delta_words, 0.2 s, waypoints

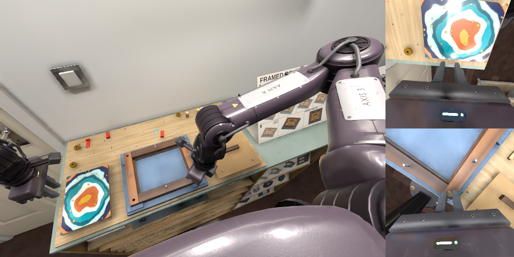R 17 557 232, -13 99 7, 49 0 87, 12. L -442 526 167, 0 100 0, 35 0 -94, 22. Base. Camera 632, 0 78 62, 100 0 0

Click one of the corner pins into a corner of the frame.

R right 1 down 3 tipaway 0 open 15 L right 0 B500500500
